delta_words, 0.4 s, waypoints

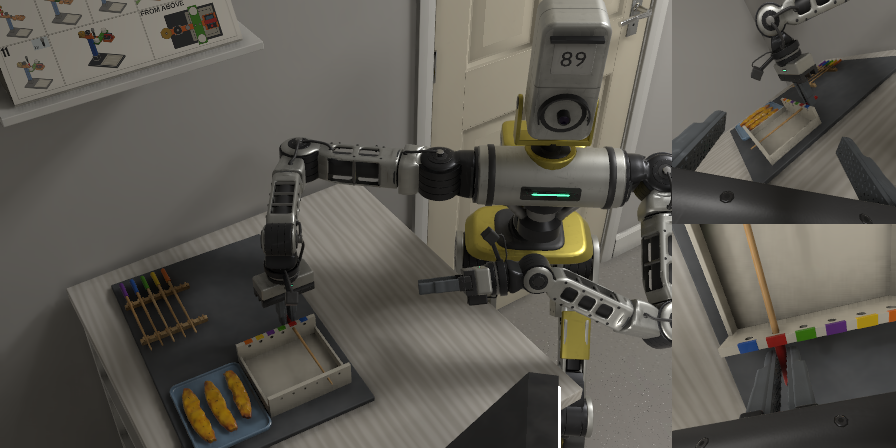R -147 1201 1190, -1 100 1, -88 0 -47, 8. L 125 1092 1154, -99 12 -1, 7 64 77, 110. Base. Camera 1258, -3 63 78, 100 4 0

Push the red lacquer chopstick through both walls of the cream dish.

R right 1 near 2 tipaway 0 open 10 L right 0 B500500500
